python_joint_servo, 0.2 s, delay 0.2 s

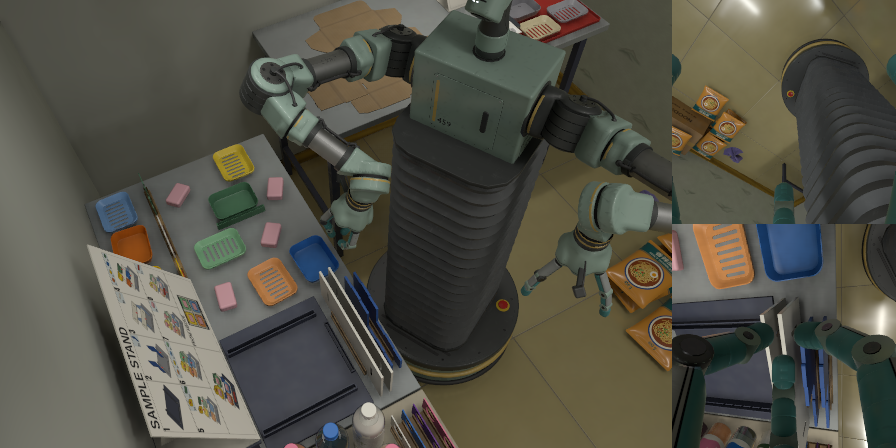R joints 109 20 -117 122 120 -97 14, 411 -129 222, 12 -28 -95, -39 87 -30, 19, tips 0 -17 146, 15 8 146, -15 8 146. L joints 113 73 -86 124 -121 137 -41, 343 360 378, 0 0 -100, 72 -70 -1, 142, tips 0 82 147, 71 -41 147, -71 -41 147. Torso joints 452. Base. Camera 1057 371 1419, -45 -36 -82, -57 82 -4
right.servo_j([1.897, 0.352, -2.037, 2.130, 2.087, -1.698, 0.239])
right.gripper.move(0.019)
right.move_thumb(0.000, -0.017, 0.146)
right.move_index(0.015, 0.008, 0.146)
right.move_middle(-0.015, 0.008, 0.146)
left.servo_j([1.973, 1.265, -1.501, 2.164, -2.114, 2.395, -0.718])
left.gripper.move(0.142)
left.move_thumb(0.000, 0.082, 0.147)
left.move_index(0.071, -0.041, 0.147)
left.move_middle(-0.071, -0.041, 0.147)
torso.move(0.452)
base.move(0.000, 0.000, 0.000)

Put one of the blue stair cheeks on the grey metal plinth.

right.servo_j([1.897, 0.350, -2.036, 2.127, 2.088, -1.698, 0.238])
left.servo_j([1.972, 1.266, -1.503, 2.161, -2.116, 2.395, -0.722])
base.move(0.010, -0.073, 0.247)
